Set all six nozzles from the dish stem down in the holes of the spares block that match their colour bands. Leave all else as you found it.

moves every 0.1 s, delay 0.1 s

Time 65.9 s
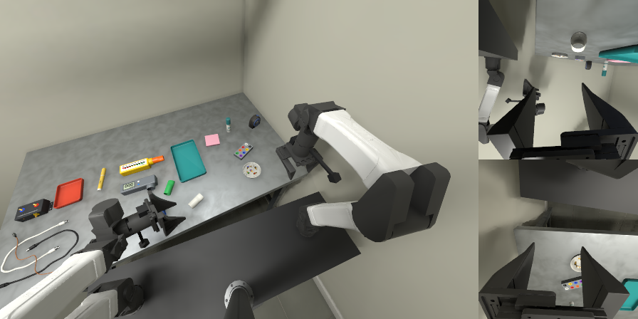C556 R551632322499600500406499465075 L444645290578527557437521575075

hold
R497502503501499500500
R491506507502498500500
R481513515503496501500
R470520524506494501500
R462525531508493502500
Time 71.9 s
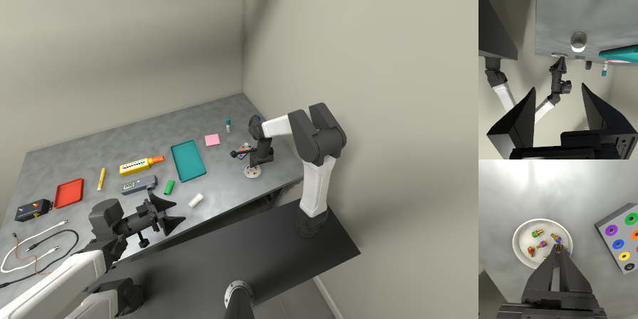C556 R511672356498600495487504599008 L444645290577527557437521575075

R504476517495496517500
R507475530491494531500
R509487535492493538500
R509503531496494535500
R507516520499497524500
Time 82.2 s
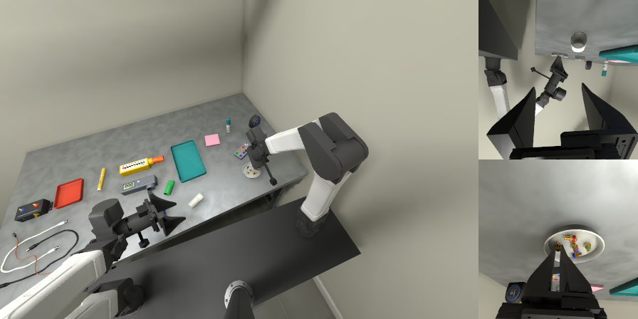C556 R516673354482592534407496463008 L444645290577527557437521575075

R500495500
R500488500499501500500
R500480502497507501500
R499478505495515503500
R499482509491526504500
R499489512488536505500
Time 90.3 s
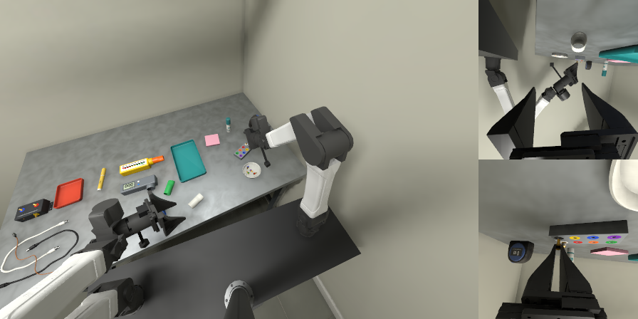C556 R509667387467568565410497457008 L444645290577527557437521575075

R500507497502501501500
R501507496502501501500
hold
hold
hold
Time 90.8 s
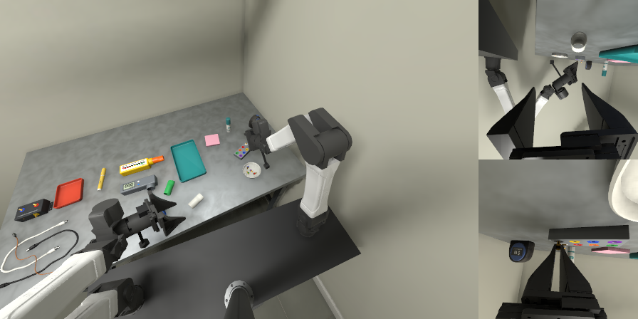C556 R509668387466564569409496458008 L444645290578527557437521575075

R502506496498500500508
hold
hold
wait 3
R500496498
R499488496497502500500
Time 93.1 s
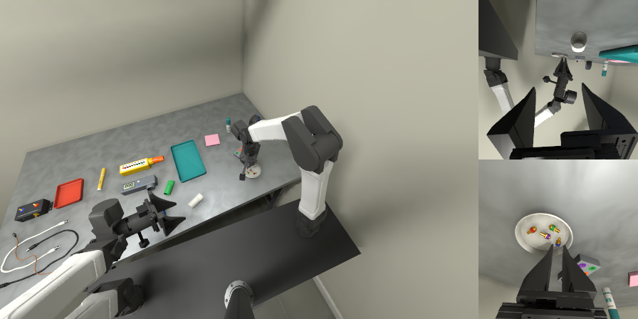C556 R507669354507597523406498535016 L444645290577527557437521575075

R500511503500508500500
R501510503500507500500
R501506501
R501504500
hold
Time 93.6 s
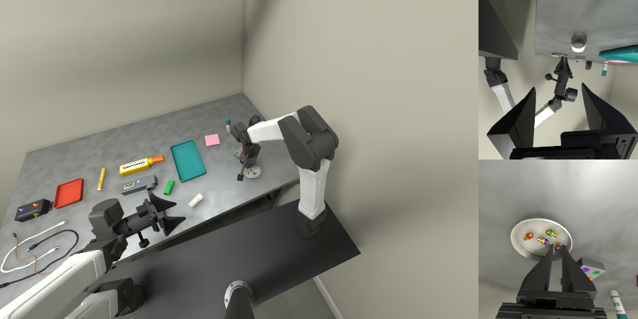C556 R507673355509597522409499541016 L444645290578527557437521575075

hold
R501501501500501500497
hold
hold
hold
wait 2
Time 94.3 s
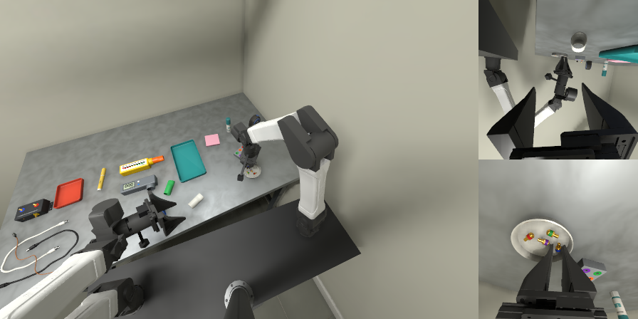C556 R507673355509597522409499542014 L444645290578527557437521575075

R500501500500500500497
hold
R500501500501501499497
hold
R500501501500501500500
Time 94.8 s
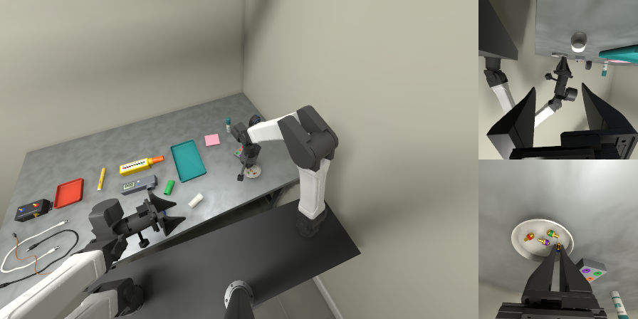C556 R507673355509597522409499542008 L444645290578527557437521575075

R501501501500500500500
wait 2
R500494500
R501487501499502501500
R504480506497511504500
R506478513494522507500
R509483519491533510500
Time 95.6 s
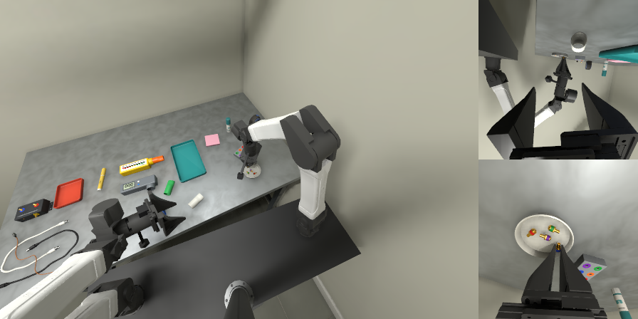C556 R508667357508598517415497553008 L444645290577527557437521575075

R511490523489540512500
R513500524487543513500
R513506525487543512500
R510513521489536510500
R506517514492526507500
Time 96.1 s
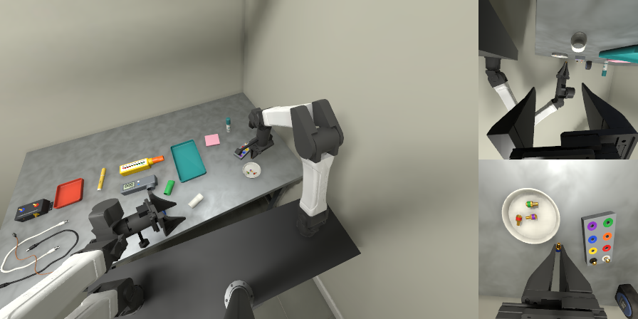C556 R513666367496600499460499591008 L444645290578527557437521575075

R503517508495515504500
R501515504498507502500
R500512501
R499510499500500500500
R499507500
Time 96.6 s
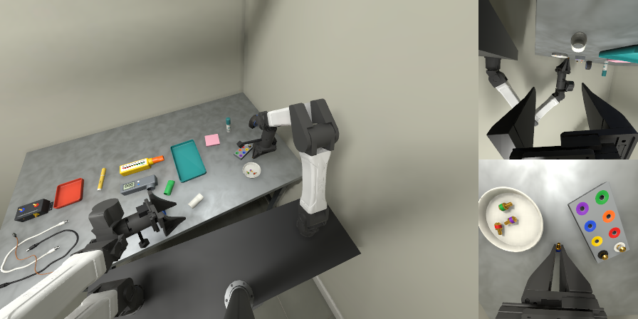C556 R514673370491599495476503597008 L444645290577527557437521575075

R499507500500500500507
hold
hold
R500500500
hold
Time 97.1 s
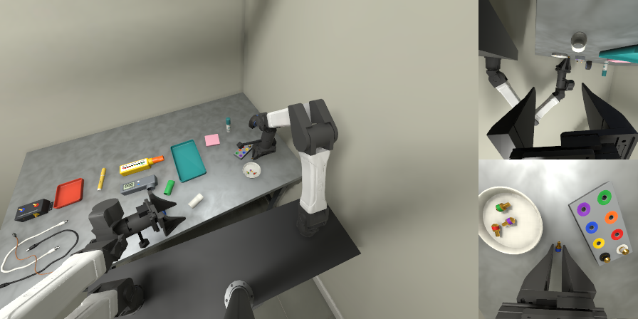C556 R514674370491599495476503597015 L444645290577527557437521575075

hold
hold
hold
hold
hold
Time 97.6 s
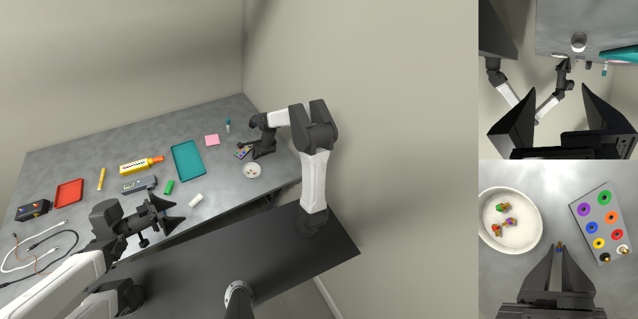C556 R514674370491599495476503597015 L444645290577527557437521575075

hold
hold
hold
hold
hold
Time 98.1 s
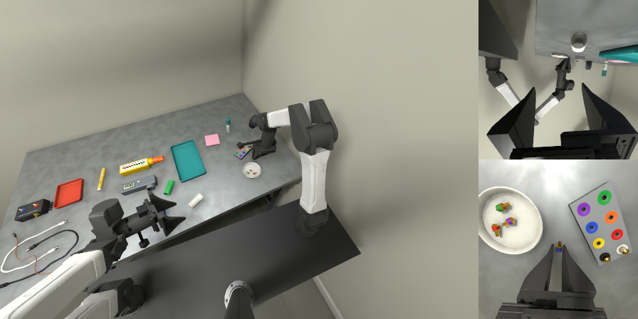C556 R514674370491599495476503597015 L444645290577527557437521575075

R498500500495500513500
R497498501492500526500
R496495502491500533500
R498494504494501531500
R499499503497501520500
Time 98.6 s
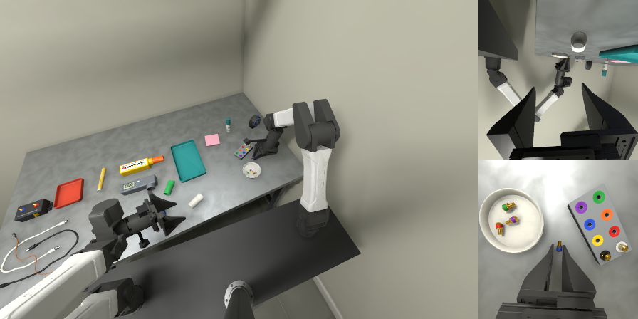C556 R514673370462592486476505597015 L444645290577527557437521575075

R500505501498502509497
hold
R500506499499500500497
hold
R500505499500500499497
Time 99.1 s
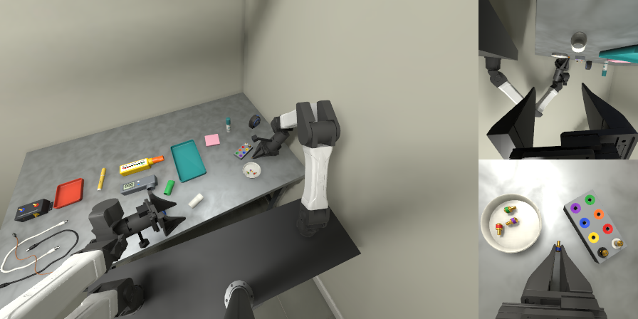C556 R514672371450585484477504597009 L444645290578527557437521575075

R501505499
hold
hold
R501497500500499498500
R499488500501498499500
R499480502506494499500
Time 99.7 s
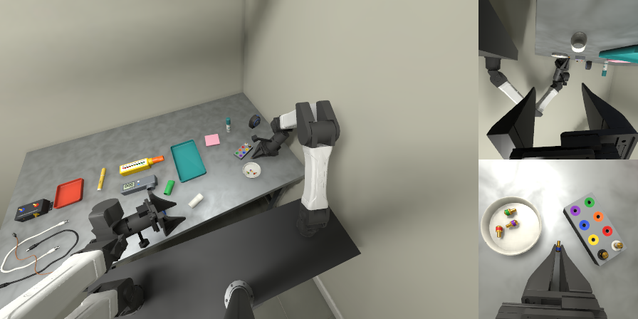C556 R513671370449584484477505597008 L444645290578527557437521575075

R498477503513489498500
R496481504522480497500
R493487504530471495500
R491492505536464493500
R490494506540461491500
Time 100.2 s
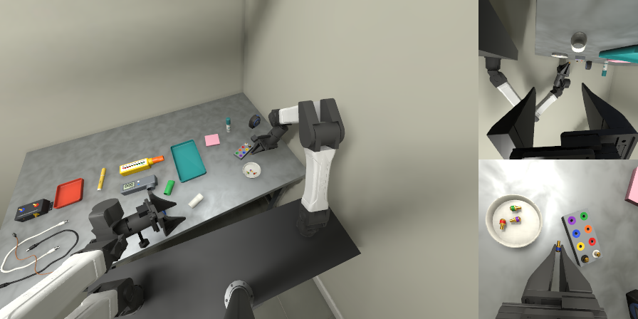C556 R511663372455589496450478584008 L444645290578527557437521575075

R490495507541461489500
R489495507541461488500
R489495507541462487500
R489495507540463486500
R490495508540466484500
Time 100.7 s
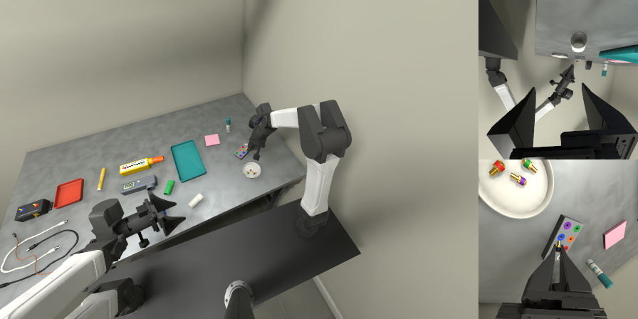C556 R505661374462588530411456514008 L444645290577527557437521575075

R490495508539468484500
R490499508535473485500
R491503507530478486500
R494508505522485490500
R497511503515491493500
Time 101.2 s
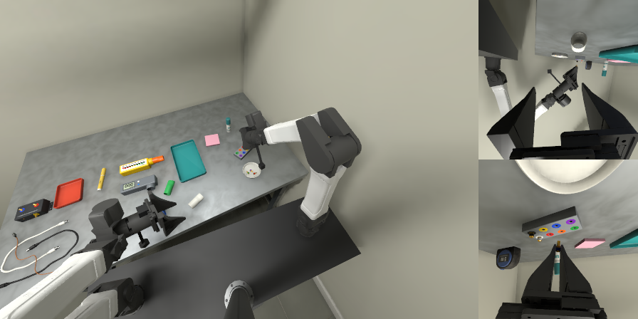C556 R501661377460572557412487455008 L444645290578527557437521575075

R499511502508495496500
R501511501
hold
hold
hold
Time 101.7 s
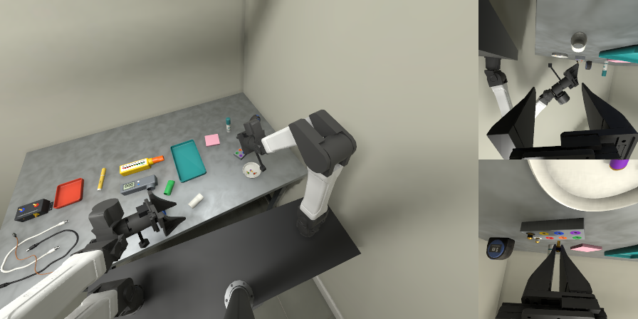C556 R500665378460568561414495449008 L444645290578527557437521575075

R502503500501499499500
R503506499501499498500
R503506498501499498500
hold
R501502500
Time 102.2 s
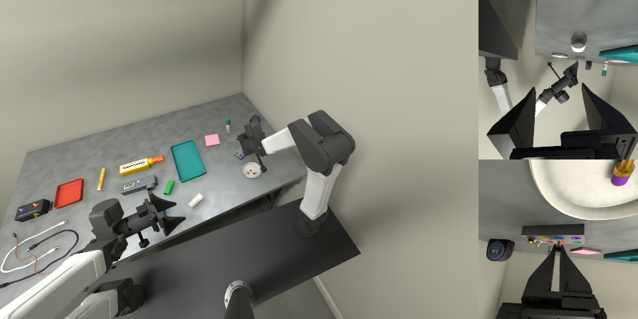C556 R501667377460568561415497448008 L444645290577527557437521575075

hold
hold
hold
R500503500500501500500
R501505499499502501500
R501506499
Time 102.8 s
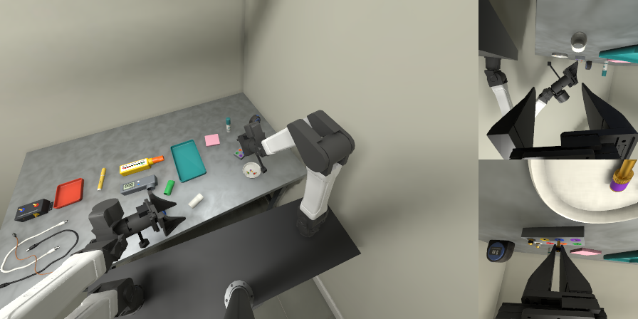C556 R501668377460569561414496449008 L444645290578527557437521575075

R501506498501501501500
R502507497502501501500
R502507497502501501500
R503507497
R503507496499500500500
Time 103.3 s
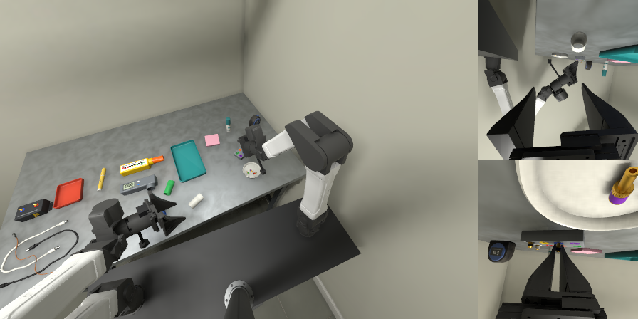C556 R501669377459565564414496449008 L444645290578527557437521575075

hold
hold
R503506495497500498508
hold
hold
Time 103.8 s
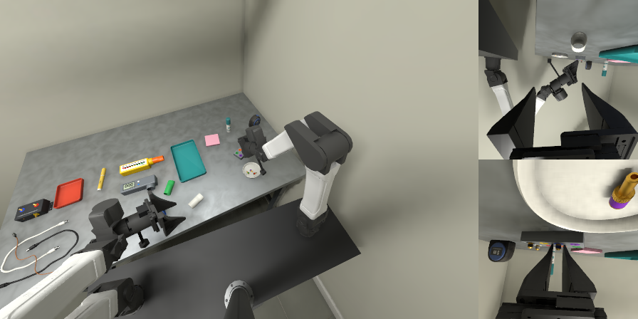C556 R501669377459564564414496449016 L444645290578527557437521575075

hold
R501498497498500499500
R502489495498499498500
R507482481492495494500
R512479464486490489500
R517486448480485484500
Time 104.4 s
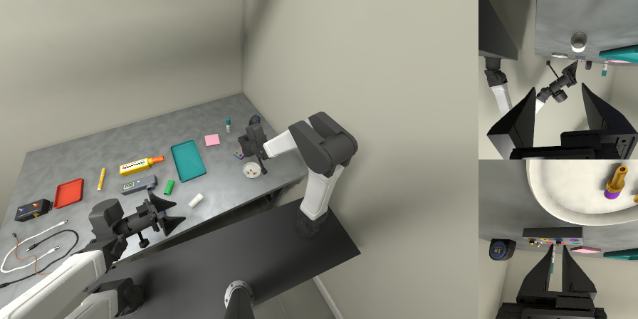C556 R503665373460570559416497446016 L444645290577527557437521575075

R519496441477482483500
R516507447479484486500
R511514459484487490500
R506516476490492494500
R503516489
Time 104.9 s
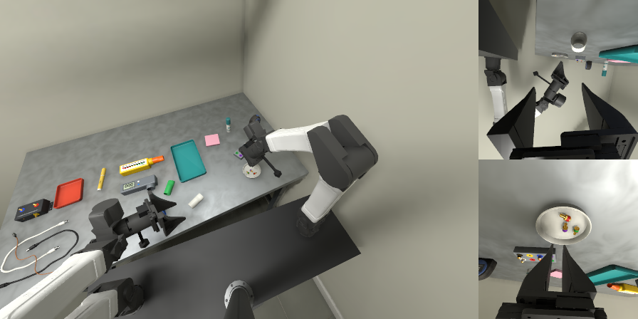C556 R510666351468591526429495429016 L444645290578527557437521575075

R501511496
hold
hold
R499501499
R499502499500498501500
R499507500500497501500
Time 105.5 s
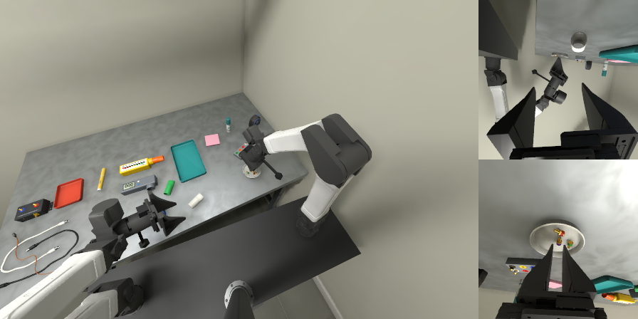C556 R511669349469592523430495428016 L444645290578527557437521575075

R499511501500496501500
R499510501
hold
hold
R500501500
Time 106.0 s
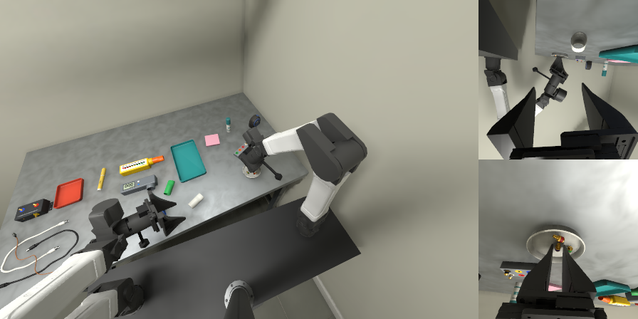C556 R511673349468592522433494426016 L444645290578527557437521575075

R500501500500500500497
hold
R499501500500500500497
R499501500500499500497
R500501501500500500497
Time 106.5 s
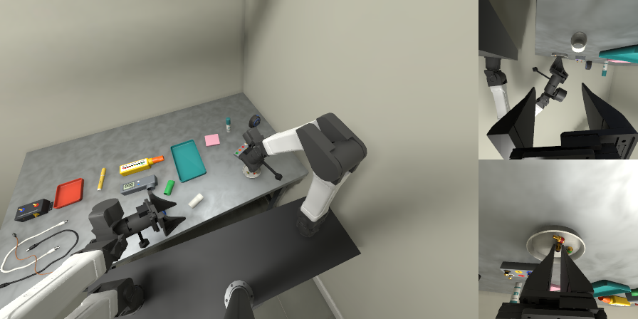C556 R510673349468592522433494426010 L444645290578527557437521575075

hold
hold
hold
R500501500500500500497
R500501500500500500506
hold
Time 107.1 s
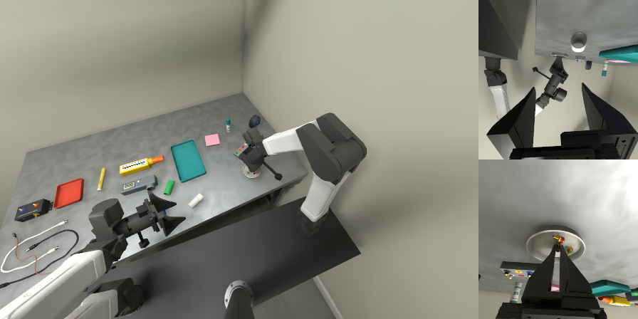C556 R511673349468592522433494426008 L444645290578527557437521575075

hold
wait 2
R500494500
R500488500500499499500
R497480501500493497500
R493478503501486495500
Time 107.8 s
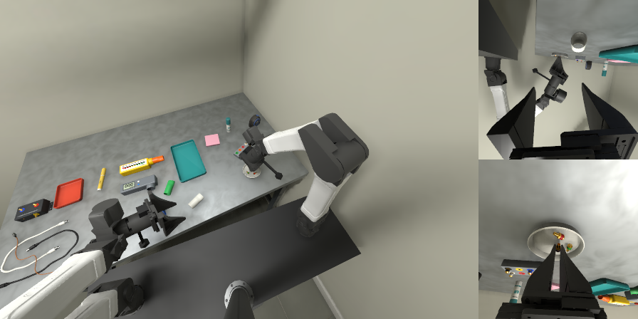C556 R510669349468592521435495424008 L444645290577527557437521575075

R488483504502475492500
R484491505502466489500
R481498506502459488500
R479500506502455488500
R478501506501453488500
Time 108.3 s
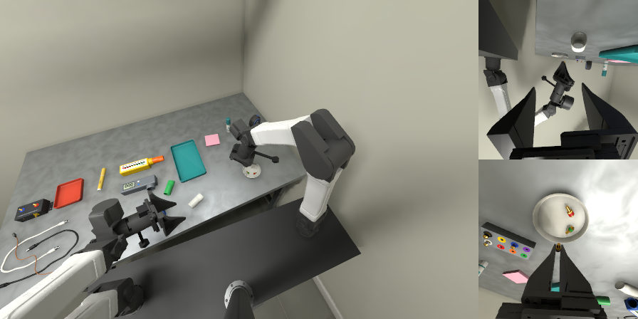C556 R502665352475596509484505401008 L444645290578527557437521575075

R478501507501453489500
R479502507500453490500
R479502507499453491500
R481506506498456492500
R483510506498460493500
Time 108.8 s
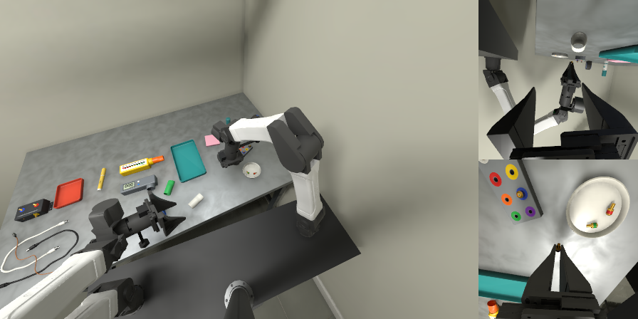C556 R492666355489599495556502417008 L444645290578527557437521575075

R487515504498471495500
R491517503498481497500
R496517501499490499500
R499515501
R500511500
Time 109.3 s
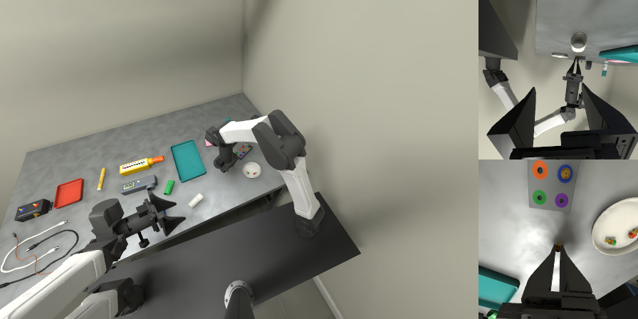C556 R488672356495599490577498437008 L444645290577527557437521575075

R500508500500500500500
R501506500
R500506500500500499510
R500506500500500499507
hold
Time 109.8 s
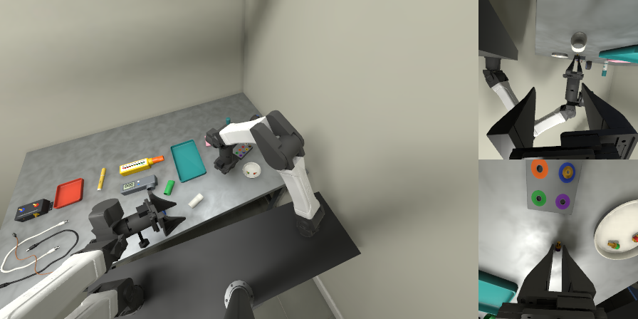C556 R489674356496599490577497437018 L444645290578527557437521575075

hold
hold
hold
hold
R501504500501500499500
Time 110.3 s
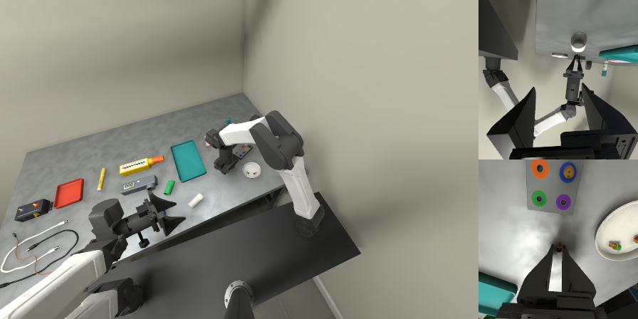C556 R488674356495599490577497437015 L444645290578527557437521575075

R503505500508500492500
R505507501516500483500
R506506502523500478500
R505504502525499478500
R504501501524499482500
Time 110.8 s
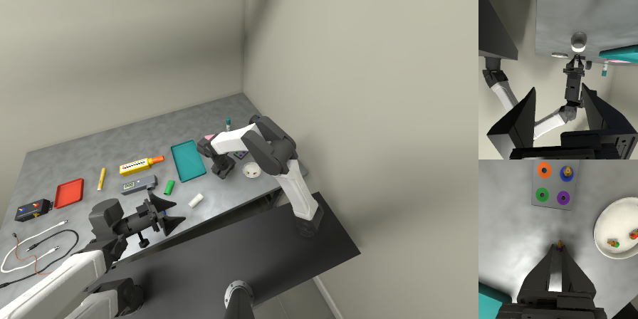C556 R489675356518597516577497437015 L444645290578527557437521575075

R502499501521498486500
R501502501513498491500
R501505501505499496497
R501506501
R501506501500500500497
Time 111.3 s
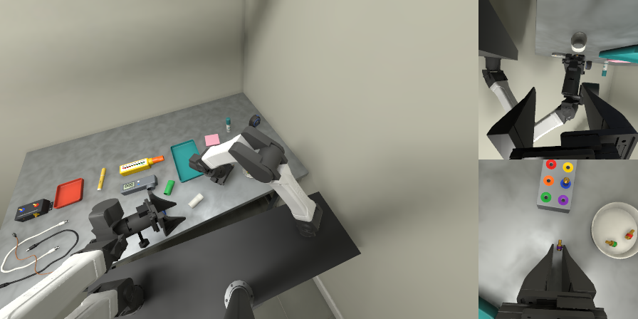C556 R489675357529589535579499439012 L444645290577527557437521575075

R501505500499500500497
hold
R500506500499500500497
R500506499
hold
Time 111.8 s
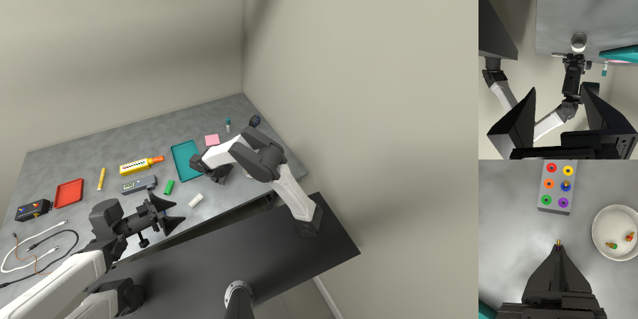C556 R489674357530588537579499439008 L444645290578527557437521575075

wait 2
R500497499499500501500
R500488500500501501500
R500480501501505504500
R500476503502510509500
R501481505504518516500
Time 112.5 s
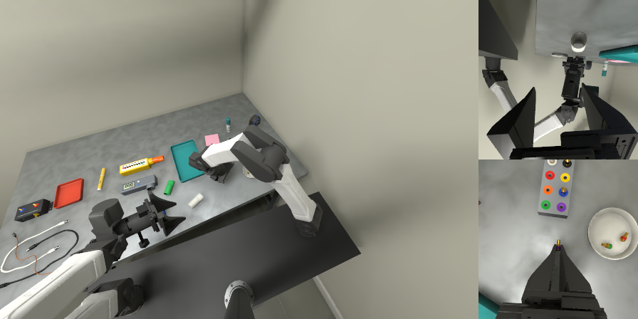C556 R490668358527589536574505433008 L444645290578527557437521575075

R502487507505525523500
R503492509506532529500
R504493511506536533500
R504493512506539536500
R504493512505538536500
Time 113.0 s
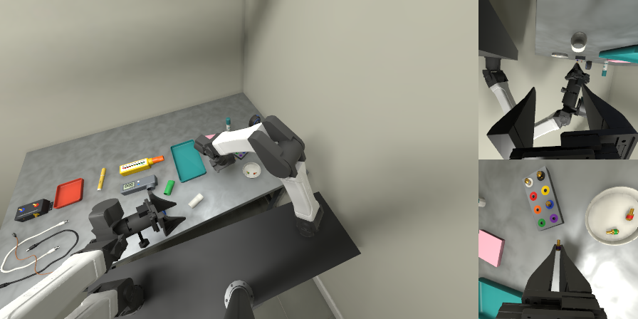C556 R491664362504593536526534410008 L444645290578527557437521575075

R504493512504538536500
R504493513503536536500
R504493513502535536500
R505492513502533537500
R505492512501532537500
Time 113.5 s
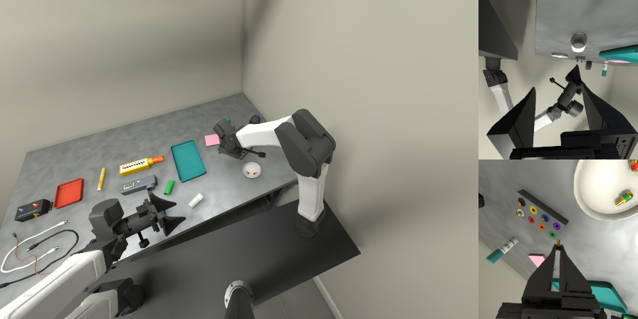C556 R494661368475585546452531418008 L444645290578527557437521575075

R505493512500529536500
R504497511500524531500
R504501509500519526500
R502506506500513519500
R501509504500508513500
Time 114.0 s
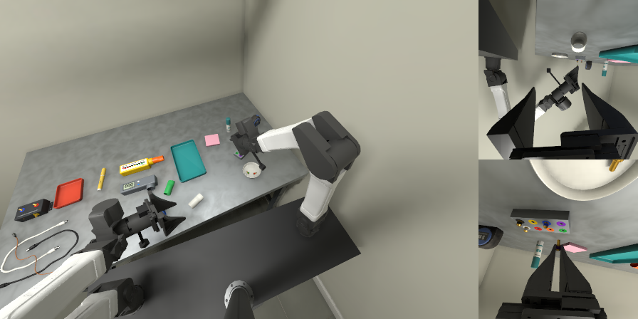C556 R496661373458570558418499442008 L444645290578527557437521575075

R500510502500504507500
R500510500
R500507500
hold
hold
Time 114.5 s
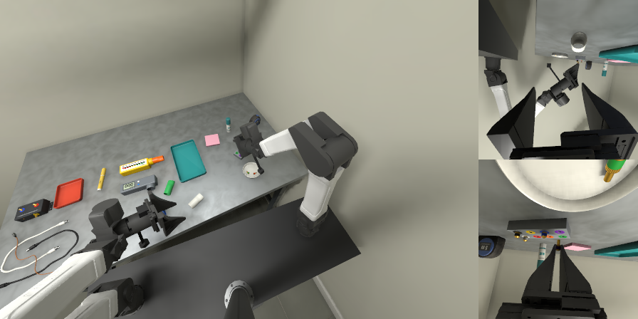C556 R497665373457568559417495445008 L444645290578527557437521575075

hold
R499503499
R500505498
R501505498
R500504498
hold
